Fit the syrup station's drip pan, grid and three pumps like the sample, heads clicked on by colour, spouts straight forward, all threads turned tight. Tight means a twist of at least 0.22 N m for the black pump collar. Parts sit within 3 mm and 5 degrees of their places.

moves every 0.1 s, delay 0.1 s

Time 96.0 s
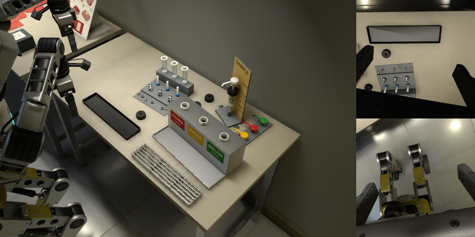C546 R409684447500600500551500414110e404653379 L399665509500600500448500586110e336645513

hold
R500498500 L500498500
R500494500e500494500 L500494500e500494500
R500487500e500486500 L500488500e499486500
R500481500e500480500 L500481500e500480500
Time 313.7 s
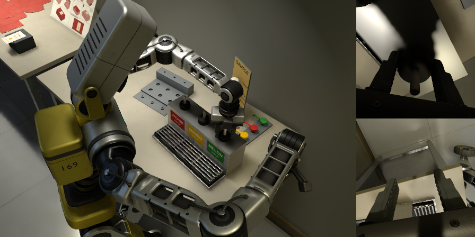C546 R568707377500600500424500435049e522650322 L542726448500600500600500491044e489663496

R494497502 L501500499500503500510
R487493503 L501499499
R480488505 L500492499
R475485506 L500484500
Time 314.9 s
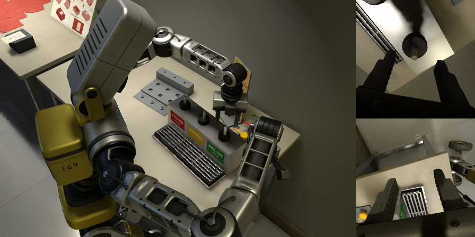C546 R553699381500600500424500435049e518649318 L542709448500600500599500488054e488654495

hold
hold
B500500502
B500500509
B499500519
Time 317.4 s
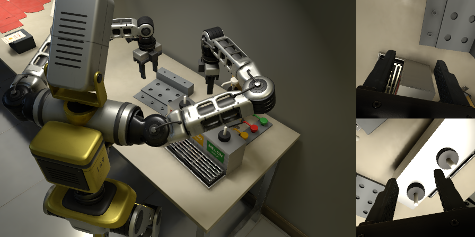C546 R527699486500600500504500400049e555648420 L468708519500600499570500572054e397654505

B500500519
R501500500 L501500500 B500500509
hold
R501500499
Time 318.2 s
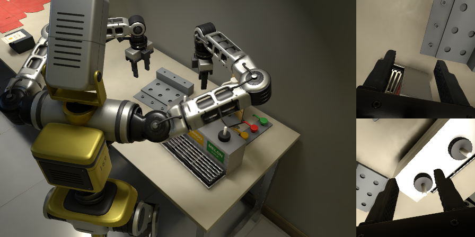C546 R523699492500600500510500401049e554649427 L462708521500600499566500575054e392654502

R523496498504513502500
R529495498505516503500
R533495497505518504500
R534495497504518505500
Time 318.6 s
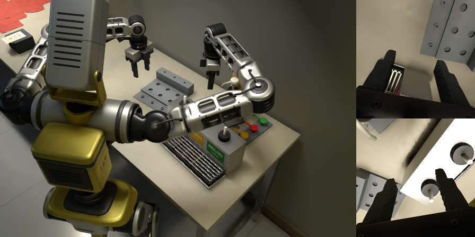C546 R532698491497600505493505400053e557652421 L462708521500600499566500575054e392654502

R533494498504518505500
R533494498504518505500
R533494498504518505500
R533495498504518505500
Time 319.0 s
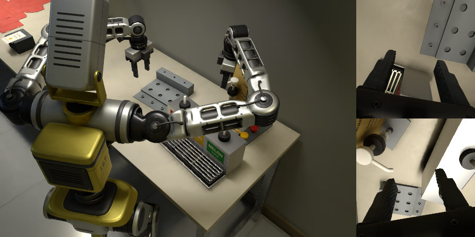C546 R546695490492599513466509406053e559658413 L462708521500600499566500575054e392654502

R532495498503518506500
R530495498503516506500
R524496498502513505500
R518498498502510503500
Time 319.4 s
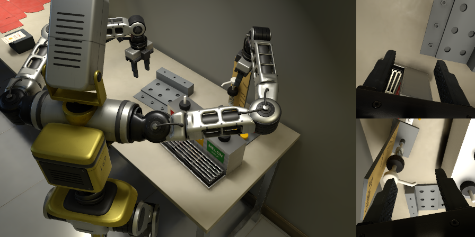C546 R560693489487597521442510419053e559661409 L462708521500600499566500575054e392654502

R513505499501507502500
R512515500501506502500
R514530500501507503500
R517543499501509504500
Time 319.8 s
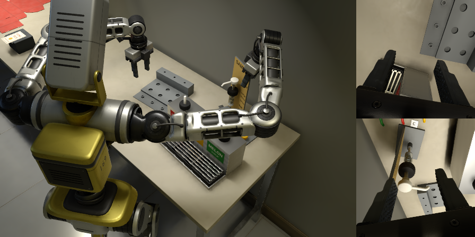C546 R566695489486596524433509427053e560663408 L461708521500600499566500575054e392654502

R519550498502510505500
R520552498502511505500
R520553499502511505500
R519553499501510505500
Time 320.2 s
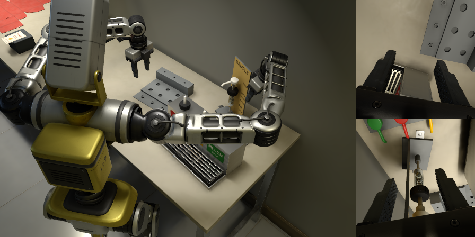C546 R574715488483594528422505437053e560668404 L462708521500600500566500575054e392654502

R514553499501507504500
R510553500501505502500
R507547500501503501500
R505538500501502501500
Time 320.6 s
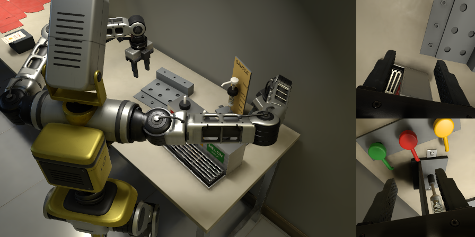C546 R580738488481593532415501447053e560670407 L462708521500600500566500575054e392654502

R503526499500502501500
R502516500
R500507501
R500502500
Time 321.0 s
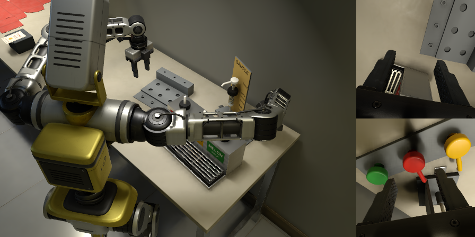C546 R582750488480593532414499449053e560671412 L462708521500600500566500575054e392654502

hold
hold
R499506500
R498512500501501500500
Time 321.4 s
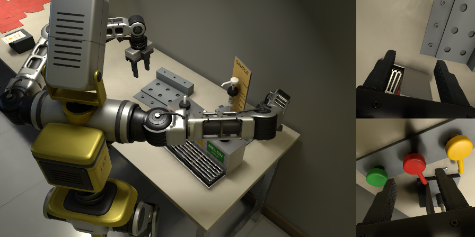C546 R582751488481593532414500449053e560672412 L462708521500600499566500575054e392654502

R498517500
R499517500
R500513501
R500508501
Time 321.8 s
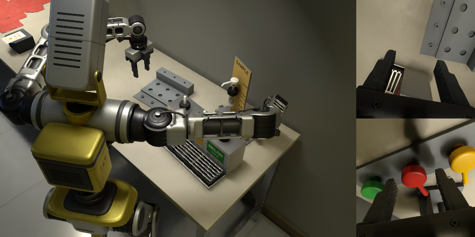C546 R581758488481592533414500450053e560673414 L462708521500600499566500575054e392654502

hold
R500501500
R500500500500500500472
hold
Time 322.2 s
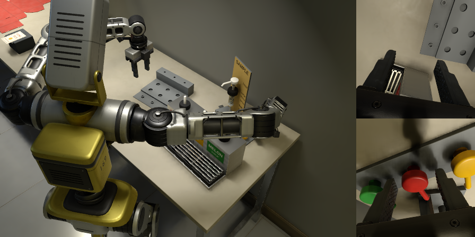C546 R581759488481592533414500450053e560673415 L462708521500600499566500575054e392654502

hold
hold
R500498500
R500489500
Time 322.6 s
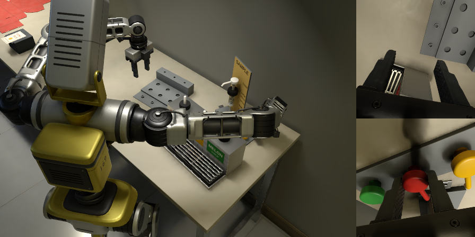C546 R581759488481592533414500450032e560673415 L462708521500600499566500575054e392654502

R500477500500500500490
R500461500
R500449500
R500444499
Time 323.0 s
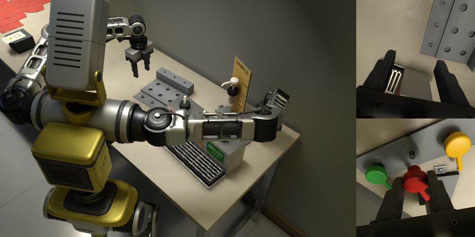C546 R581747488481592533414500450032e560672411 L462708521500600499566500575054e392654502

R500444499
R500444500
R500444500
R499444500
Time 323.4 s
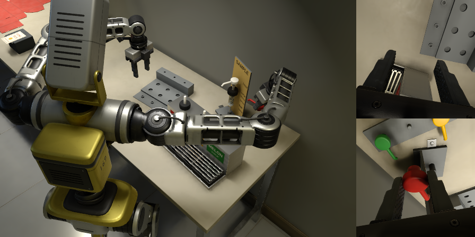C546 R581723488481592533414500450032e560670405 L462708521500600499566500575054e392654502

R499444500
R500444501
R500445501
R496452501499497499500
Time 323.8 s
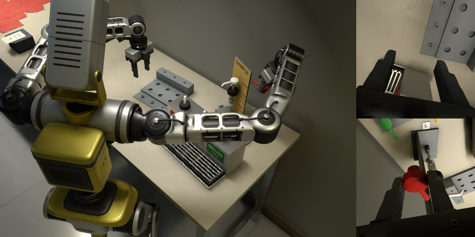C546 R581699488481592533414500450032e560667406 L462708521500600499566500575054e392654502

R490462501499494498500e498484509
R483478501499489497500e499488506
R477491502498485497500
R473502502497482497500
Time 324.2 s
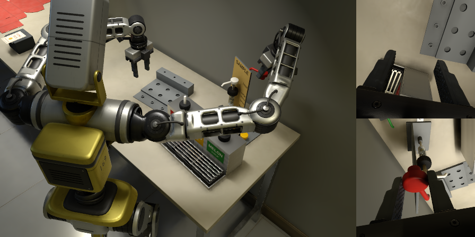C546 R576685488480593530420502440032e559661410 L461708521500600500566500575054e392654502

R471506503498481497500
R471508502498481498500
R471507502498481498500
R471507503498481499500
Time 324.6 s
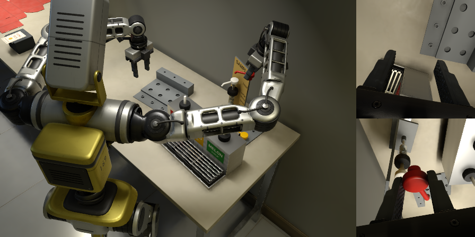C546 R564688489477595521440503420032e559661412 L462708521500600499566500575054e392654502

R471507503498481499500
R471507502498481499500
R471507502498481500500
R471507502499481500500
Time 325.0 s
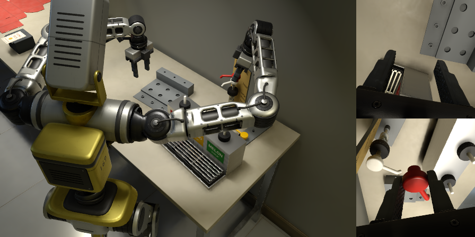C546 R551691490475596511464501407032e559660415 L462708521500600499566500575054e392654502

R471507503499481501500
R471506502499481501500
R471506502499481502500e497492512
R471506502499481502500e497494512
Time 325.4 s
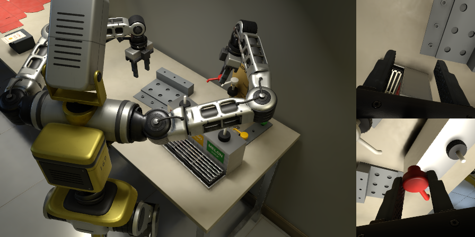C546 R539693491472596502492499400032e558659420 L462708521500600499566500575054e392654502

R471506503499481502500e497497514
R471507503499481503500e496497516
R472507502499481504500
R472506502500481504500
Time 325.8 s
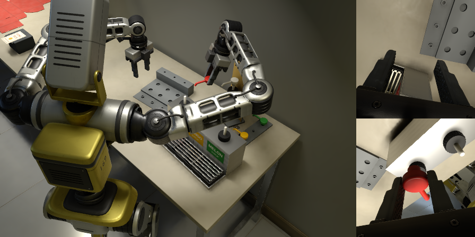C546 R527696492469595492520498402032e557657426 L462708521500600499566500575054e392654502

R472506502500482504500
R475505502500484504500
R480504502500487503500
R487503501500491502500
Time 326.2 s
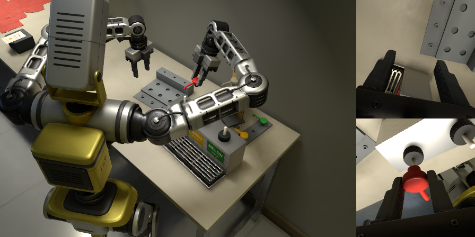C546 R515699493467593484545500410032e555656433 L462708521500600499566500575054e392654502

R492502500500495502500
hold
R499500500
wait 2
R493506496499499500500
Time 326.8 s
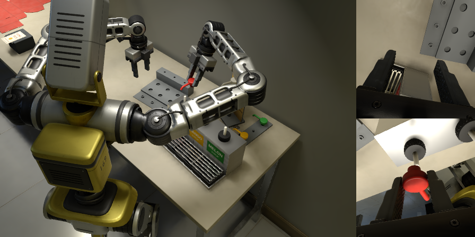C546 R512699493467592481550501414032e554656435 L462708521500600499566500575054e392654502

R486513491
R483521490
R486524491500500499500
R492520495
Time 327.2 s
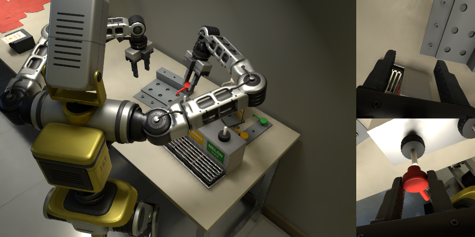C546 R508704490467592480551500414032e554658435 L461708521500600499566500575054e392654502

R497514498
hold
R500503500
hold
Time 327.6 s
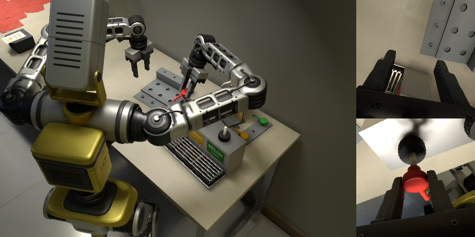C546 R506710489468593480551500414032e555660435 L461708521500600500566500575054e392654502

hold
R500510500e499499502
R500516500
R501518500
R501520500
